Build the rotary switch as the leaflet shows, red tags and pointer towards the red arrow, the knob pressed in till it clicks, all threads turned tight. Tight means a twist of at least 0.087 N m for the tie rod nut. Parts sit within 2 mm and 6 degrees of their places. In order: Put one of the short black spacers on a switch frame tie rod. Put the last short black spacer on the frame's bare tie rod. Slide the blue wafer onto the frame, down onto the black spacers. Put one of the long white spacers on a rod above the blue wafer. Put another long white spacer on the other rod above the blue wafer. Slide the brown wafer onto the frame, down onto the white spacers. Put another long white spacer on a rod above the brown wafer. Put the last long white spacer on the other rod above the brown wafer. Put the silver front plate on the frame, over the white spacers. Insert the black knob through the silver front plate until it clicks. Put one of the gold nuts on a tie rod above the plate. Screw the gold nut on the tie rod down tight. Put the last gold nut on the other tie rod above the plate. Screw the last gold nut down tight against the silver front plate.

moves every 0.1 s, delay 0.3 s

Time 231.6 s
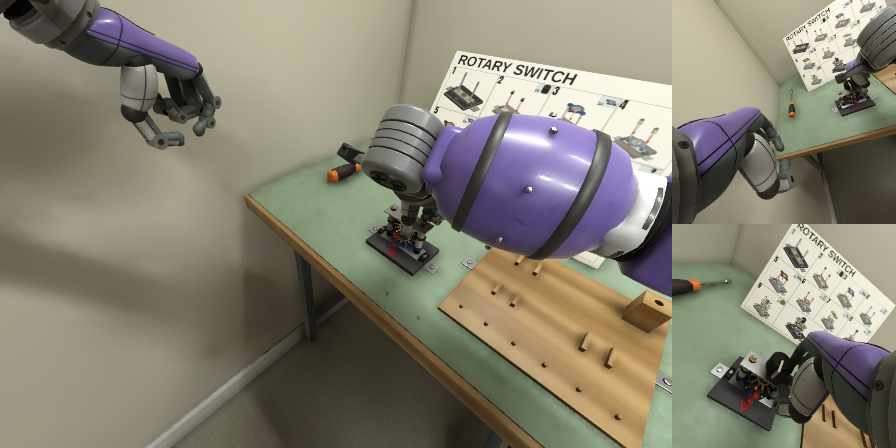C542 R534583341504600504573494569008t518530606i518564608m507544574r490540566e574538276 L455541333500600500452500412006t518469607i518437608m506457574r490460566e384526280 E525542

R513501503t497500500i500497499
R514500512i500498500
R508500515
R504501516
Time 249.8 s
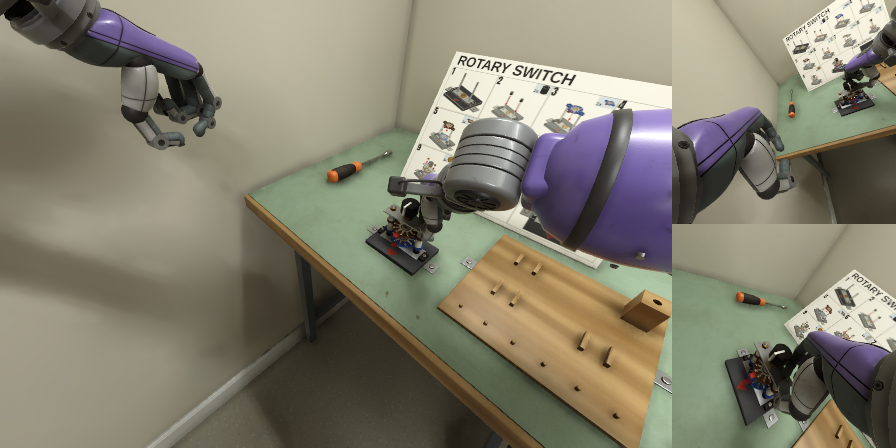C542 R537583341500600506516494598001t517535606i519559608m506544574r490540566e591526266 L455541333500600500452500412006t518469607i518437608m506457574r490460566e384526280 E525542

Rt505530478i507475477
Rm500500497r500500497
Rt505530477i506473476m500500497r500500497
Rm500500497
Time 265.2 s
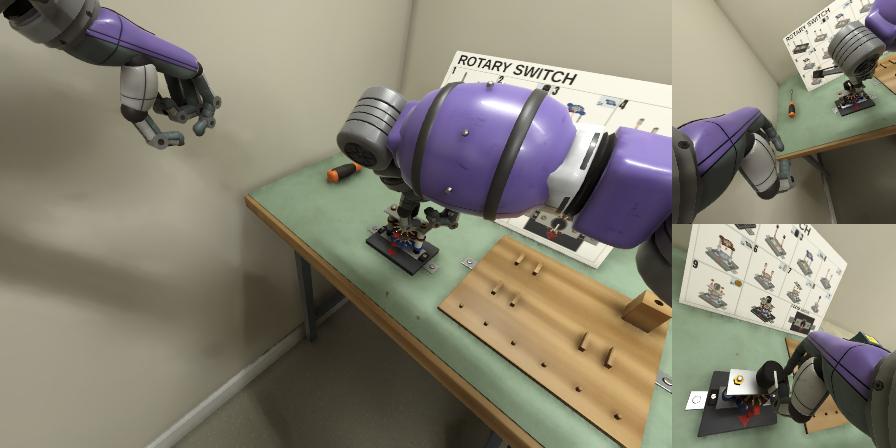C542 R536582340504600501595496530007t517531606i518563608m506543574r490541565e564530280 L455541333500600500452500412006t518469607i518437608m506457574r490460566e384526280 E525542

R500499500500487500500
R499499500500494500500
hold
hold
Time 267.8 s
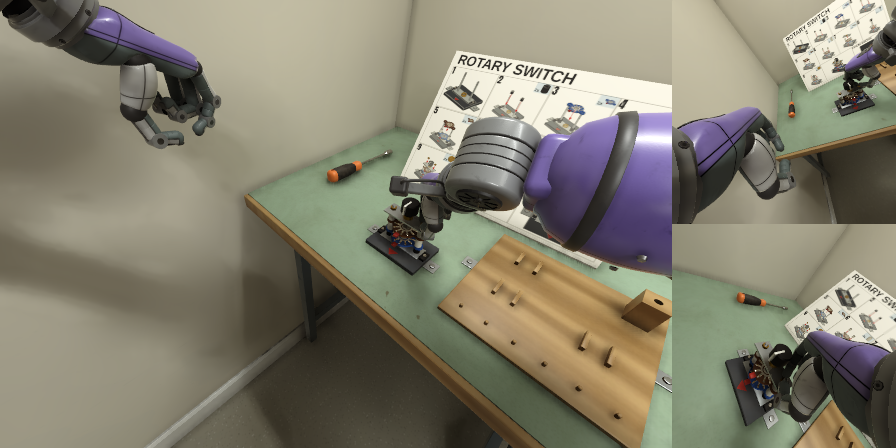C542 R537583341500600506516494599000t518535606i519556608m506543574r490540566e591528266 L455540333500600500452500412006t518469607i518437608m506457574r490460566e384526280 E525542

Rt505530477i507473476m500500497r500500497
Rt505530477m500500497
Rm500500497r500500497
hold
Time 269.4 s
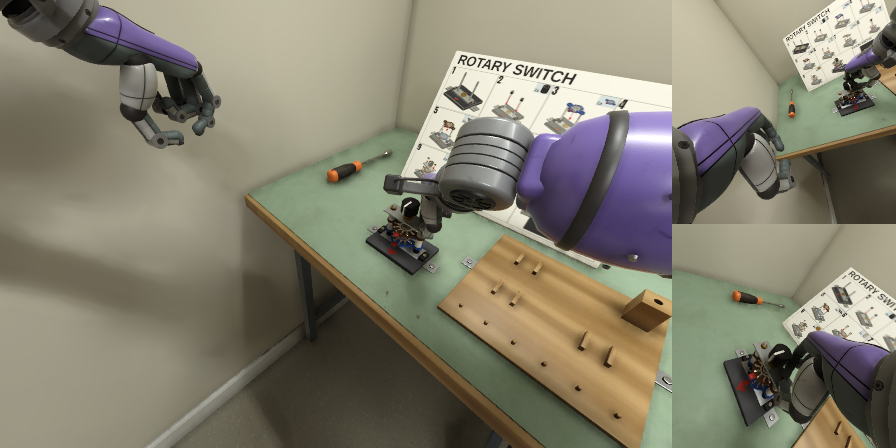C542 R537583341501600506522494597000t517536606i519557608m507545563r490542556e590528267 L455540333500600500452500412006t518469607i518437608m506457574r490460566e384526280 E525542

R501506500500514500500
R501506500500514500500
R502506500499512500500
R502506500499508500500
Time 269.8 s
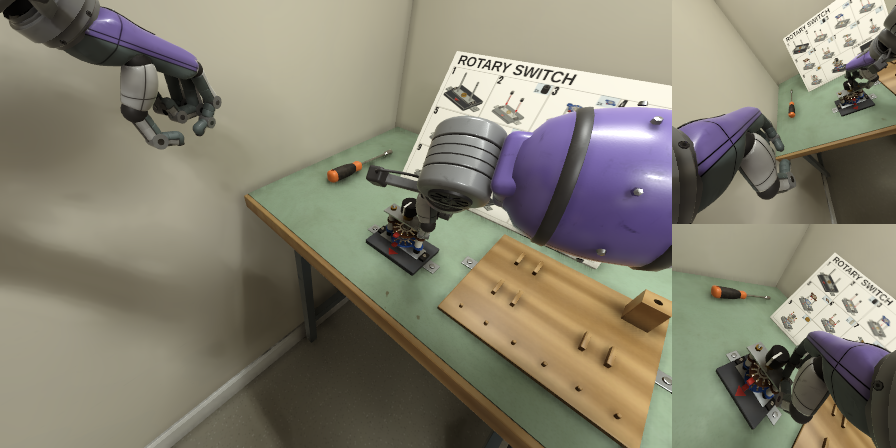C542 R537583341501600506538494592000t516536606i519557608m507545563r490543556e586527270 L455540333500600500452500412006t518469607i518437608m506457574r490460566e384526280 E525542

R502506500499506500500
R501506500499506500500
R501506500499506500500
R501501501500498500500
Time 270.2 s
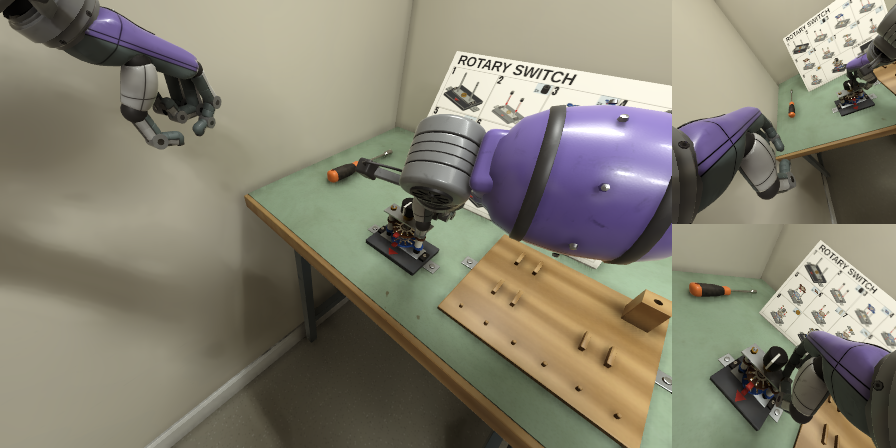C542 R537583341502600506552494585000t516537606i519557608m507545563r490543556e583528272 L455540333500600500452500412006t518469607i518437608m506457574r490460566e384526280 E525542

hold
hold
hold
hold
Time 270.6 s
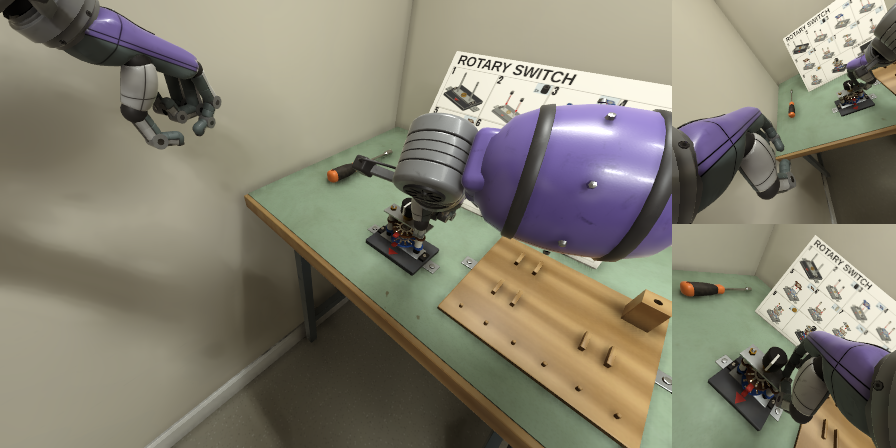C542 R537583341502600505555494583000t516537606i519557608m507545563r490543556e582528272 L455540333500600500452500412006t518469607i518437608m506457574r490460566e384526280 E525542

R500500500500500500500
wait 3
Rt504521486i504479485
Rt501505497i501494497
Rt500499500i500501500
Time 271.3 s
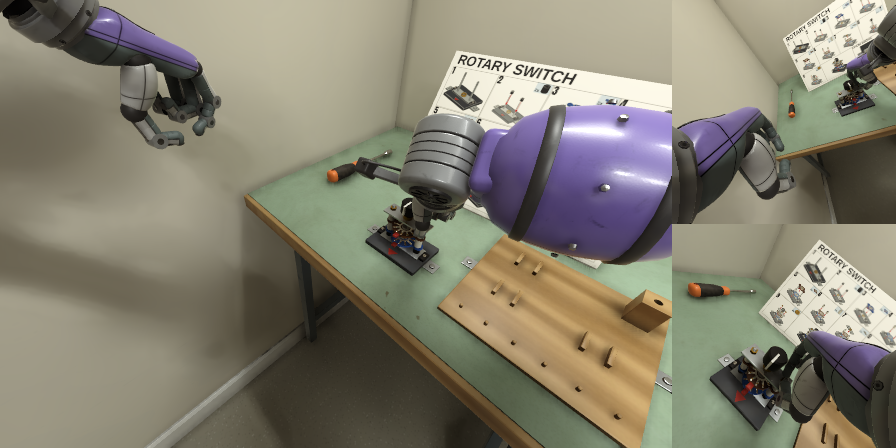C542 R536583341502600506553494585000t517537606i519557608m507545563r490543556e583528271 L455540333500600500452500412006t518469607i518437608m506457574r490460566e384526280 E525542

Rt500498500i500502500
Rt500498500i500503500
Rt500497500i499503500
Rt500495500i499505500m500499503r500499502
Rt501496500m500499506r500499505
Ri500502500m500498507r500498507
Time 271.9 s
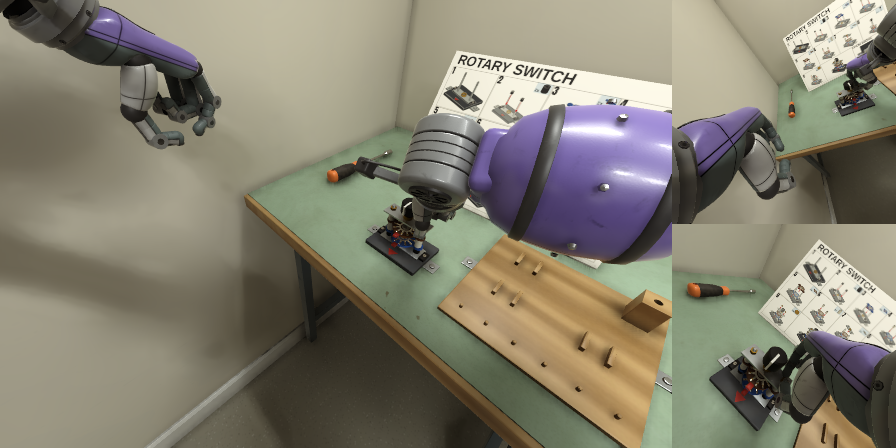C542 R536583341502600506553494585002t516535606i519558608m507545563r490543556e583528271 L455540333500600500452500412006t518469607i518437608m506457574r490460566e384526280 E525542

Rt501500501m500499507r500498506
R500499500m500500505r500499505
R499495499500501500500m500500504
R499493498r500500502
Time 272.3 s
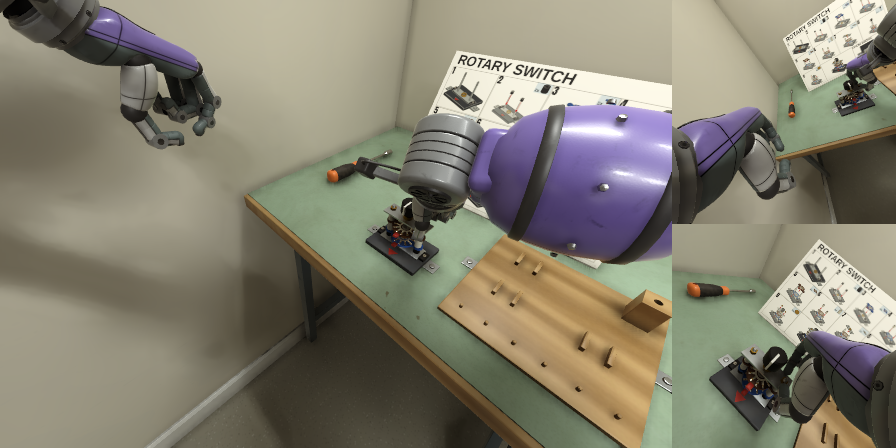C542 R536583341502600506553494585007t517531606i518563608m507544568r490541560e583528271 L455540333500600500452500412006t518469607i518437608m506457574r490460566e384526280 E525542

R499495499
R500498500
hold
hold
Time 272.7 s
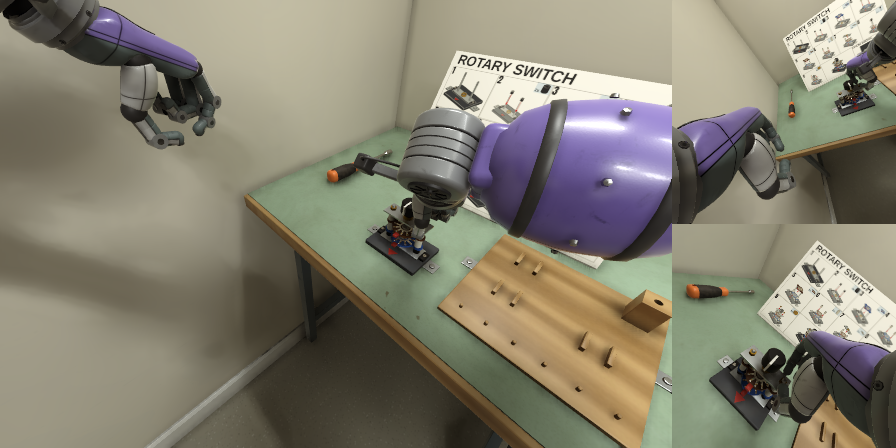C542 R536581340502600506554494584006t517531607i518562608m507543574r490540565e583527271 L455540333500600500452500412006t518469607i518437608m506457574r490460566e384526280 E525542

R501502501499495500500
R501505502499490500500
R502507502499489500500
R502507501500492499500
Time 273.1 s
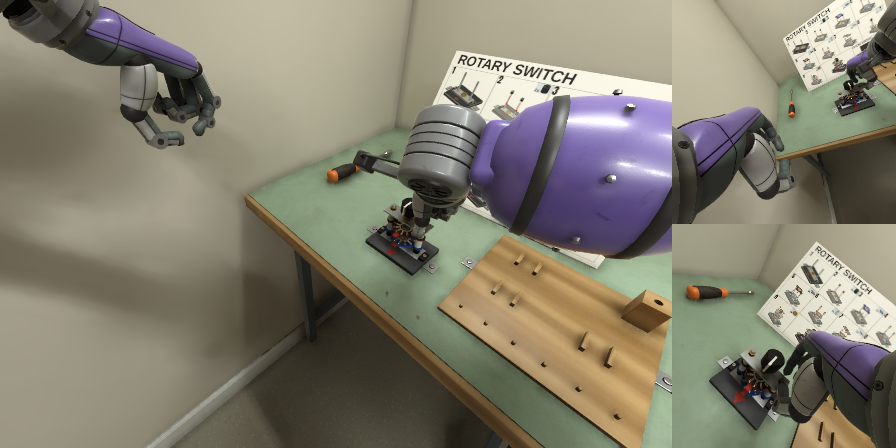C542 R536581340502600506553494585006t517531607i518562608m507543574r490540566e583527271 L455540333500600500452500412006t518469607i518437608m506457574r490460566e384526280 E525542

R501505500500495500500
R500503500
hold
Ri499500500
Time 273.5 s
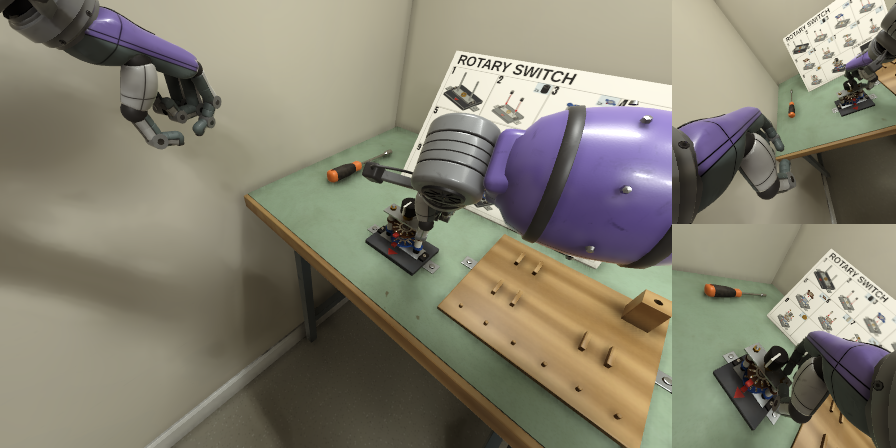C542 R537583341502600505541494591006t517532606i518562608m507543574r490540566e585528270 L455540333500600500452500412006t518469607i518437608m506457574r490460566e384526280 E525542

Rt500502501i500497500
R501504500t500504501i500495500
R501505500
Rt500503500i500495500
Rt500497500i500495500
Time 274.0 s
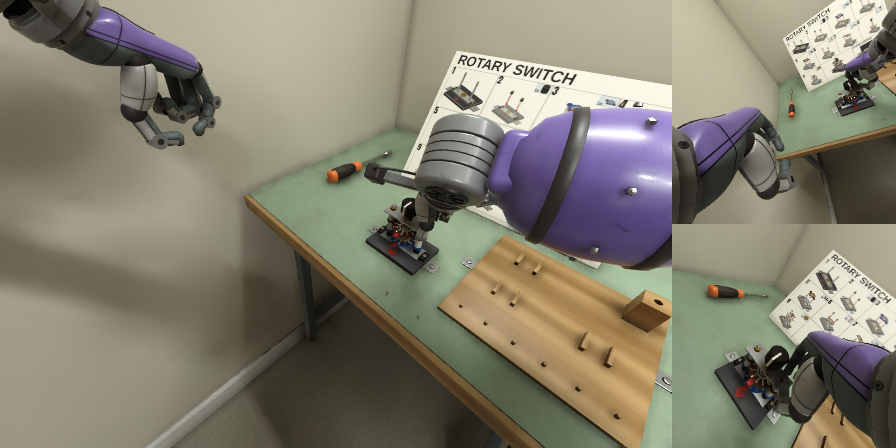C542 R537583341502600505540495591005t517532606i518561608m507543574r490540566e586529270 L455540333500600500452500412006t518469607i518437608m506457574r490460566e384526280 E525542

Ri500498500
Rt501510495i502490494m500500499r500500499
Rt503523487i504482486m500500497r500500497
Rt505531479i507475478
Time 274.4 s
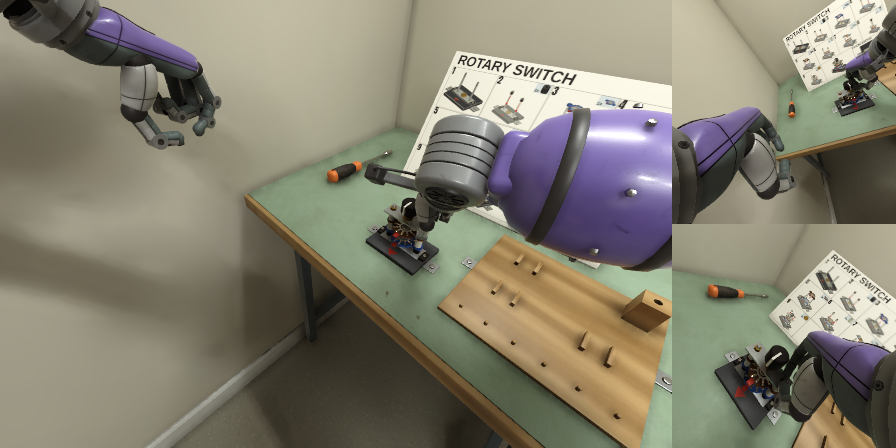C542 R537583341502600505540495591001t517534605i519556608m507543574r490540566e586529270 L455540333500600500452500412006t518469607i518437608m506457574r490460566e384526280 E525542

Rt505529479m500500497r500500497
Rt505530477i507473476m500500497r500500497
Rm500500497
Rm500500497r500500497
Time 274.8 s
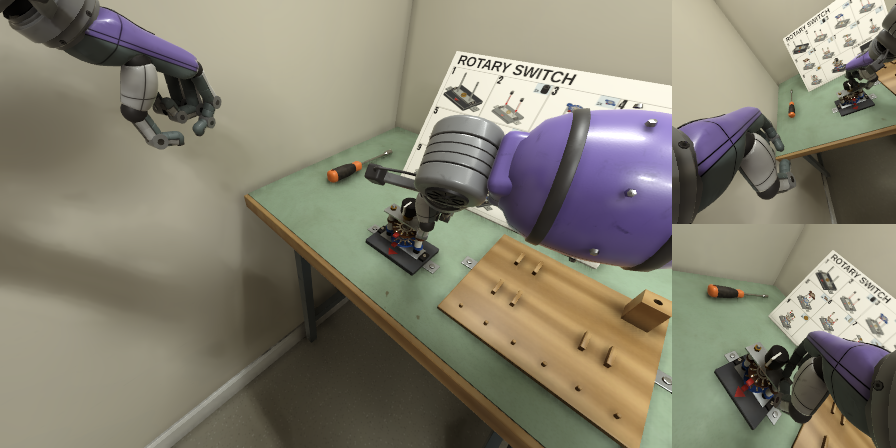C542 R537583341502600505540495591000t517535606i519556608m507543571r490540563e586529270 L455540333500600500452500412006t518469607i518437608m506457574r490460566e384526280 E525542

R501505501
Ri507472475m500500497r500501497
hold
Rm500500497r500501498
hold
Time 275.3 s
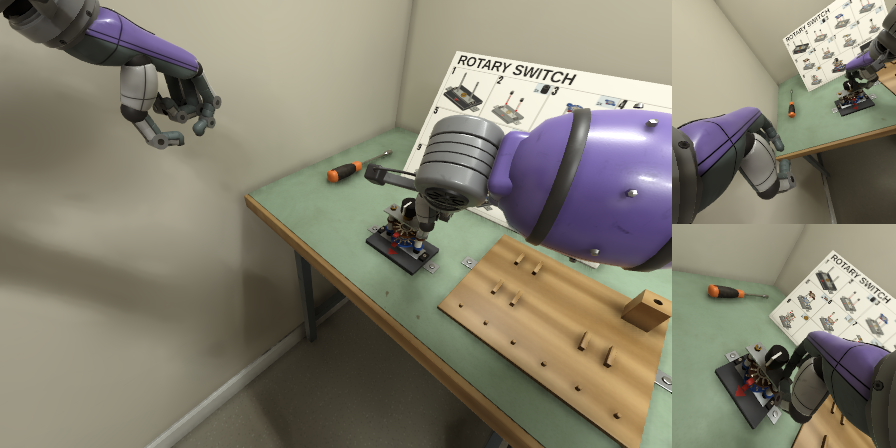C542 R537583341502600505540495591000t517536606i519557608m507543567r490540559e586529270 L455540333500600500452500412006t518469607i518437608m506457574r490460566e384526280 E525542

Rm500501498r500501499
hold
R501505501499502500500
R501505501499506500500m500501499r499501499
R501505501500510499500
R501505501500512499500
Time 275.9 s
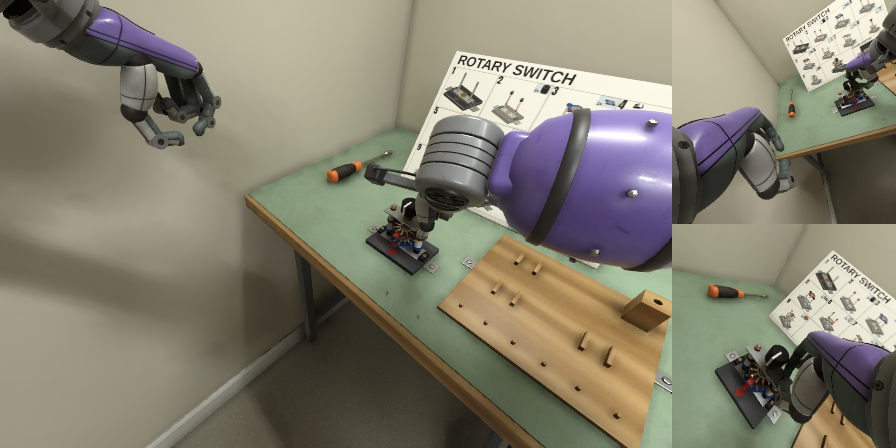C542 R537583341502600505540495591000t517536606i519557608m507544563r490542556e586529270 L455540333500600500452500412006t518469607i518437608m506457574r490460566e384526280 E525542

R501505501499513500500e489499507
R501505501499513500500
R501505500499513500500
R501505500500513500500
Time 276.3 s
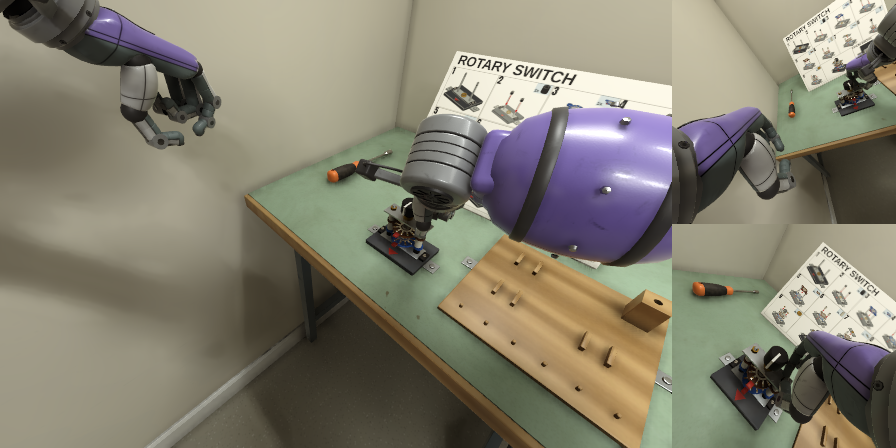C542 R537583341503600505552494585000t516537606i519557608m507545563r489543556e583529271 L455540333500600500452500412006t518469607i518437608m506457574r490460566e384526280 E525542

R501505500500513500500
R501505500499511500500
R501505500499507500500
R501505500500505500500
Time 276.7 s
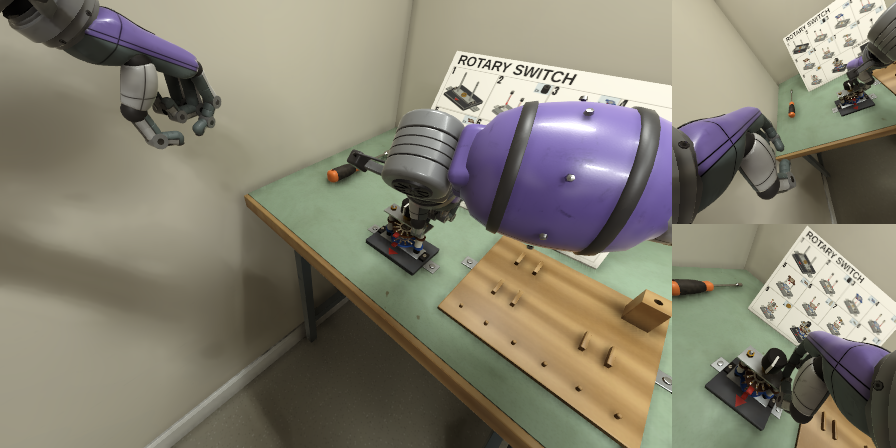C542 R536583341503600505566494575000t516537606i519557608m507545563r489543556e579529274 L455540333500600500452500412006t518469607i518437608m506457574r490460566e384526280 E525542

R501505500500505500500
R501505500499505500500
R501505500499506500500
R501505500499509500500
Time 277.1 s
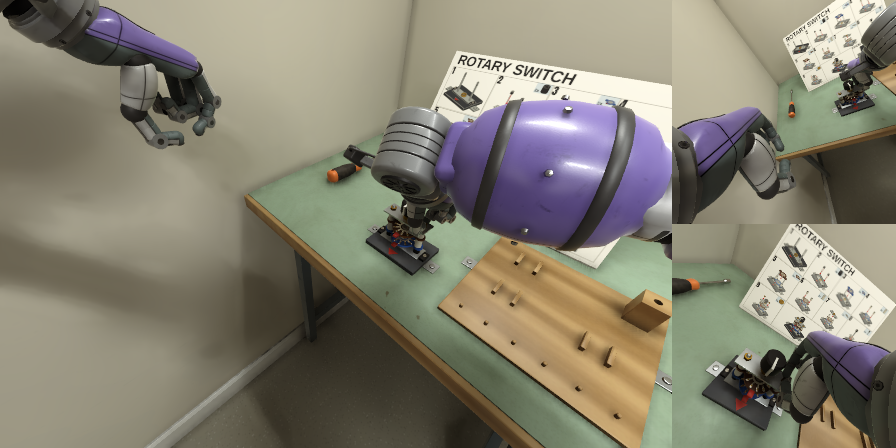C542 R536583341504600504572494570000t516537606i519557608m507545563r489543556e576529275 L455540333500600500452500412006t518469607i518437608m506457574r490460566e384526280 E525542

R501505500499511500500
R501505500499513500500
R501505500500513500500
R501505500500514500500e489501504
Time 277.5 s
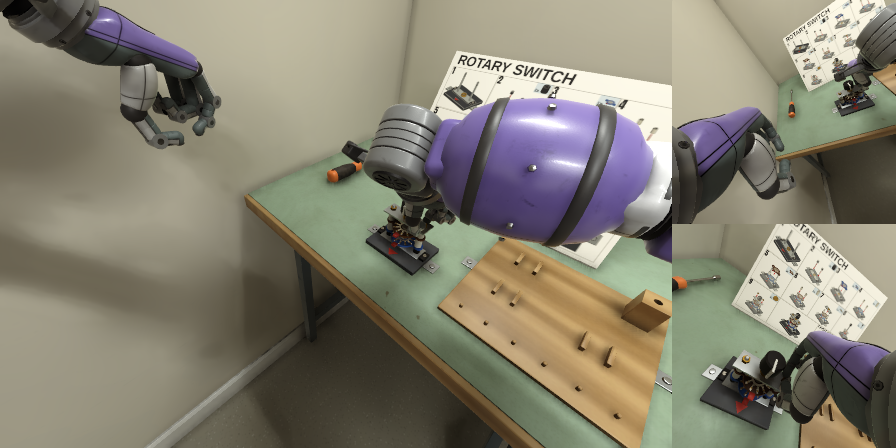C542 R536583341504600503578495562000t516537606i519557608m507545563r489543556e574530276 L455540333500600500452500412006t518469607i518437608m506457574r490460566e384526280 E525542

R501505500499514500500
R501505500499514500500
R501505500500513500500e487500505
R501505500500510500500
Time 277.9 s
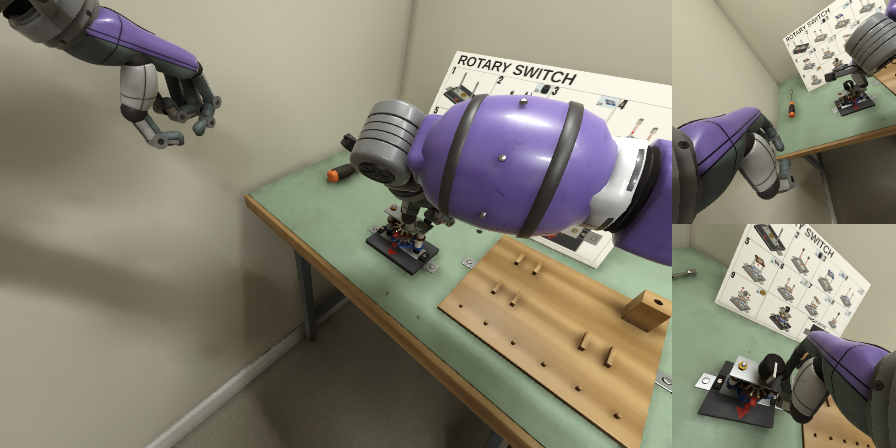C542 R536583341504600503588495547000t516537606i519557608m507545563r489543556e570530278 L455540333500600500452500412006t518469607i518437608m506457574r490460566e384526280 E525542

R501505500499507500500
R501505500499506500500
R501505500499505500500
R501505500500505500500
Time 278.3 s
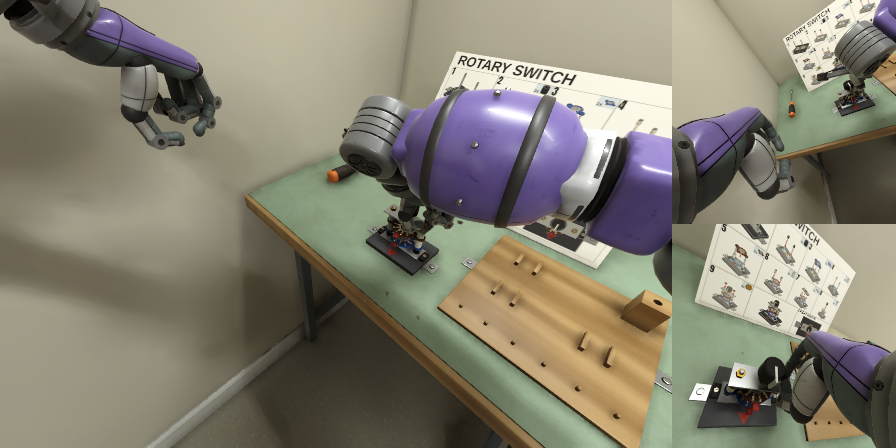C542 R536583341505600502594495534000t516537606i519557608m507545563r489543556e565530280 L455541333500600500452500412006t518469607i518437608m506457574r490460566e384526280 E525542

R501505500500505500500
R501505500499505500500
R501505500499505500500
R501505500500505500500
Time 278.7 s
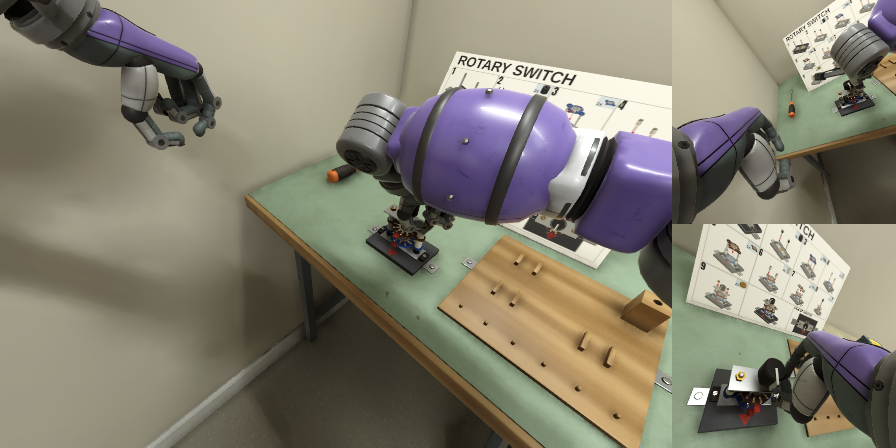C542 R536583341505600502596494528000t516537606i519557608m507545563r489543556e563530280 L455541333500600500452500412006t518469607i518437608m506457574r490460566e384526280 E525542

R501505499500506500500
R501505500499506500500
R501505500499505500500
hold
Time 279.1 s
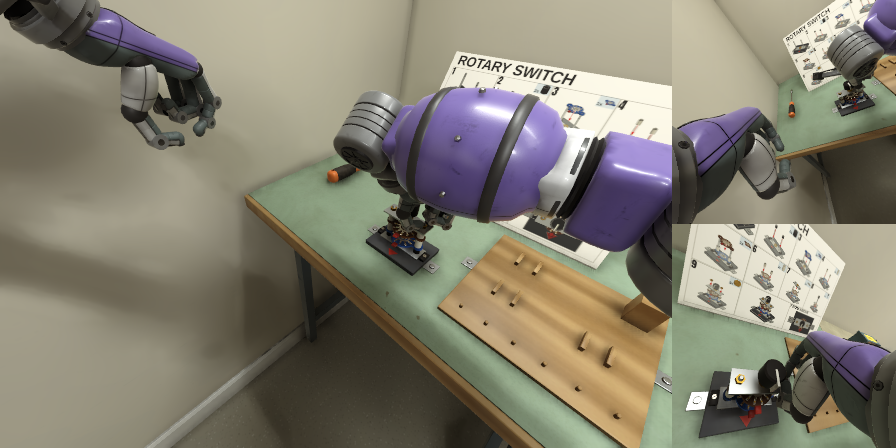C542 R536583341505600502597494523000t516537606i519557608m507545563r489543556e562531281 L455541333500600500452500412006t518469607i518437608m506457574r490460566e384526280 E525542

Rt508528477i507471475
hold
hold
R500500501500500500500
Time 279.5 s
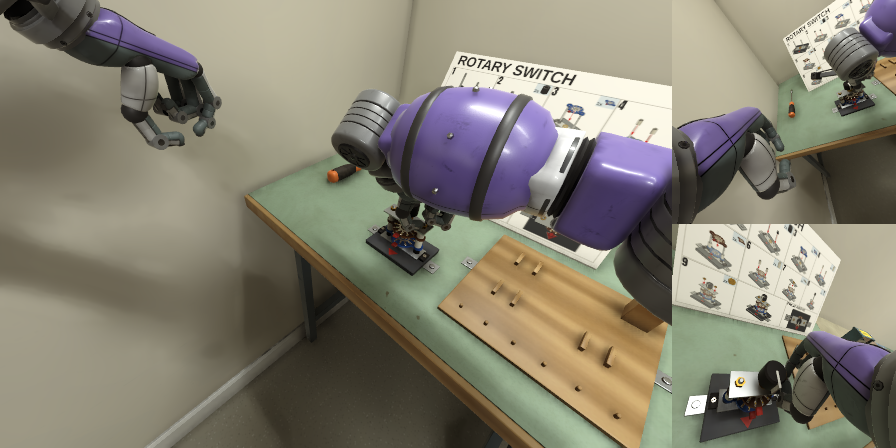C542 R536583341506600501598494519000t515537606i519557608m507545563r489543556e560531281 L455541333500600500452500412006t518469607i518437608m506457574r490460566e384526280 E525542

hold
hold
hold
R500500500500500500500
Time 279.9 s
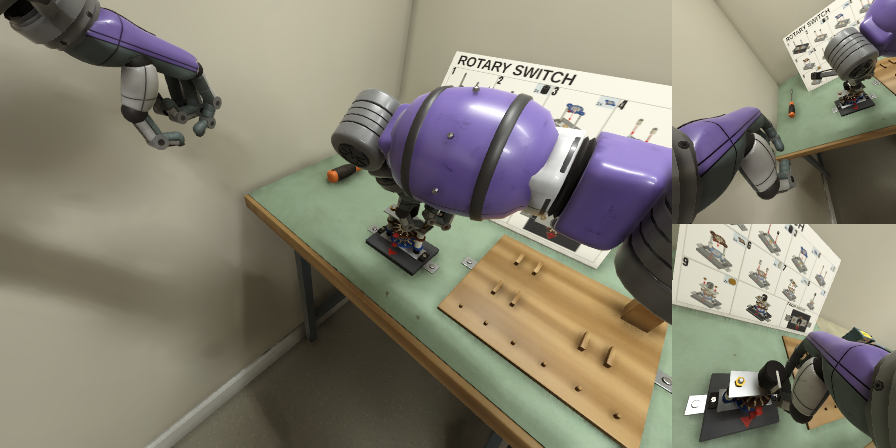C542 R536583341506600501598494519000t516537606i519557608m507545563r489543556e560531281 L455541333500600500452500412006t518469607i518437608m506457574r490460566e384526280 E525542

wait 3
Rt506522485i505478483
Rt502507496i501492496
Rt500499500i500501500
Rt500498500i500502500
Rt500498500i500503500
Rt500497500i500503500
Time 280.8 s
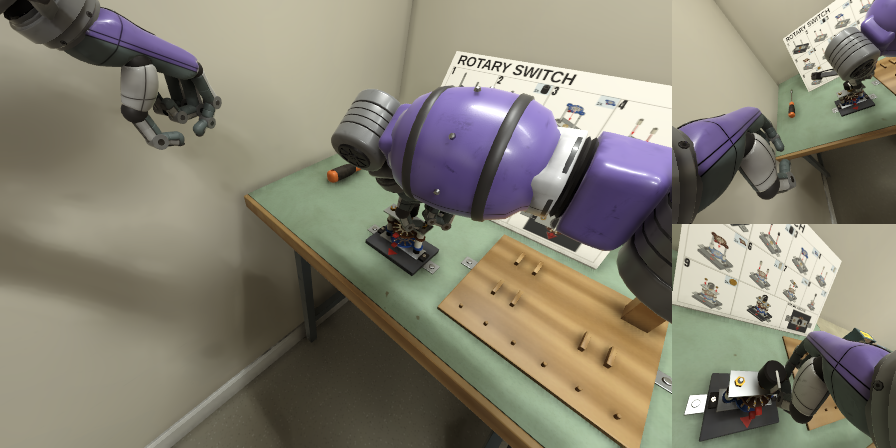C542 R536583341506600501598494520000t516537606i519557608m507545563r489543556e561531281 L455541333500600500452500412006t518469607i518437608m506457574r490460566e384526280 E525542

Rt500495500i499504500m500499502r500499502
Rt501496501m500499506r500499505
Rr500499506
Rm500500506r501499505
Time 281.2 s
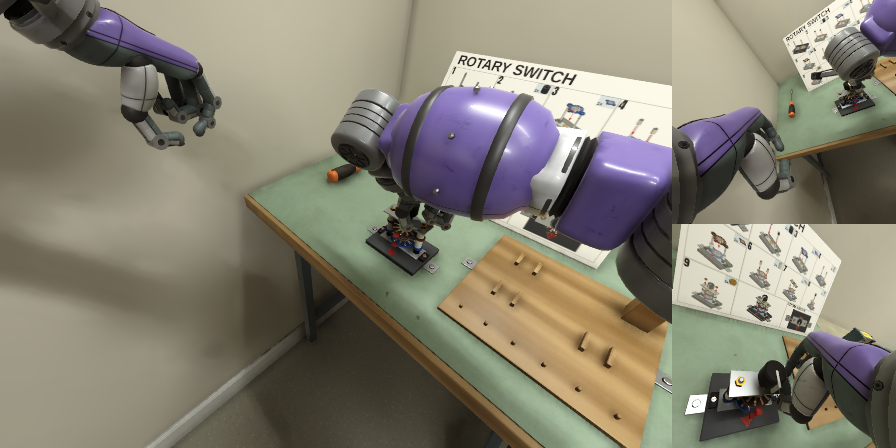C542 R536583341506600501598494520003t516535606i519560608m507545563r489543556e560531281 L455541333500600500452500412006t518469607i518437608m506457574r490460566e384526280 E525542

Rt501500500m499500506r501499505
R501499500t501500500r501499504
R501498500500496501500m500500502r500499503
R501498500500485501500m500500502
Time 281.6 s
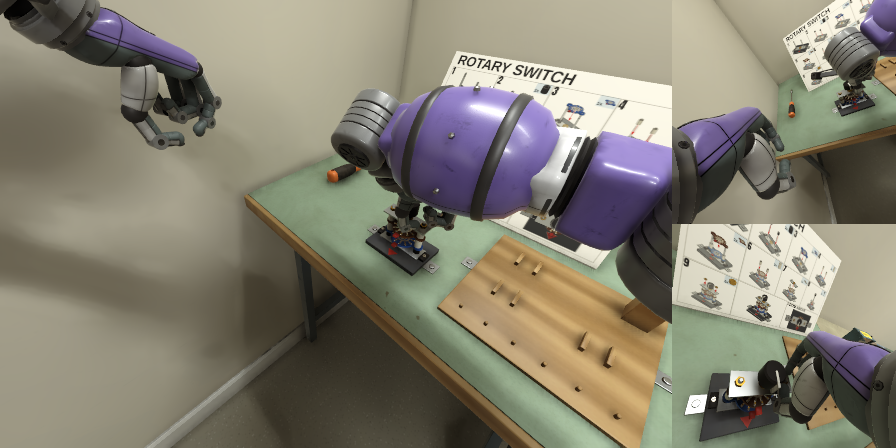C542 R536583341506600501598494520007t516531606i518563608m507544569r489541561e560531281 L455541333500600500452500412006t518469607i518437608m506457574r490460566e384526280 E525542

R500499500500475500500r500500501e524484491
R500499499500469500500
R500498499500469500500
R500499499500476500500e522493490
